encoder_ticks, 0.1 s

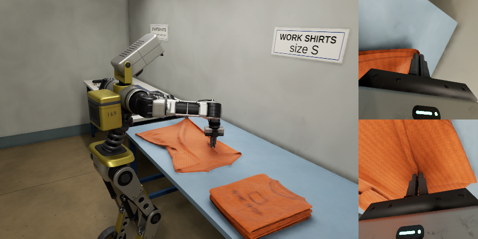R joints 86 36 -108 79 -89 69 -13, 509 -206 37, 0 0 -100, 84 -55 0, 4. L joints 63 36 -73 63 52 -40 -62, 682 261 54, 68 -9 -73, 73 -9 68, 2. Torso joints 417. Base. Camera -541 -1208 724, 58 74 -34, 79 -61 2
3029,2454,816,2952,1036,2835,1901,4,2765,2458,1217,2761,2638,1588,1343,2,417,0,0,2048

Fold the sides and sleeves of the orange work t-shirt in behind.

3043,2459,811,2978,1021,2842,1915,6,2770,2471,1219,2787,2638,1568,1351,0,417,0,0,2048
